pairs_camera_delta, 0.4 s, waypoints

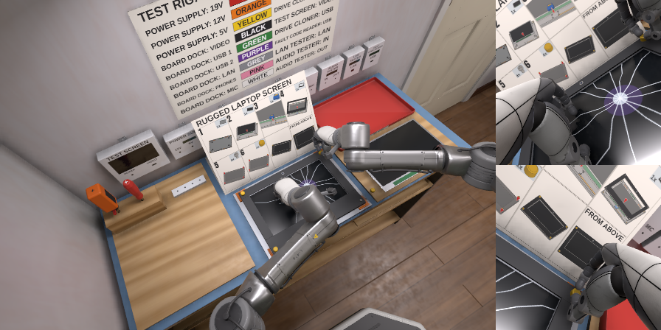R 271 -49 1048, 11 52 84, -46 -72 51, 1, tips 18 38 123, 19 62 124, 7 48 68, -11 46 60. L 141 116 971, 10 51 86, 50 71 -48, 34, tips 14 -16 125, 16 -85 126, 6 -47 80, -11 -44 71. Base. Camera 1726, -10 -52 -85

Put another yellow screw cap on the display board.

R: position x=-1 y=-3 z=-4 rotation rx=+0.1 ry=-0.3 rz=-0.1 grip=-1 thumb thumb_x=+4 thumb_y=+33 thumb_z=-20 index index_x=+7 index_y=-29 index_z=-22 middle middle_x=+0 middle_y=+0 middle_z=+0 ring ring_x=+0 ring_y=+0 ring_z=+0 | L: position x=+1 y=+5 z=+6 rotation rx=+0.3 ry=-0.3 rz=+0.6 grip=+3 thumb thumb_x=-1 thumb_y=+3 thumb_z=+2 index index_x=+0 index_y=-1 index_z=+0 middle middle_x=+0 middle_y=+0 middle_z=+0 ring ring_x=+0 ring_y=+0 ring_z=+0 | base forward=+0 left=+0 turn_left=+0.0
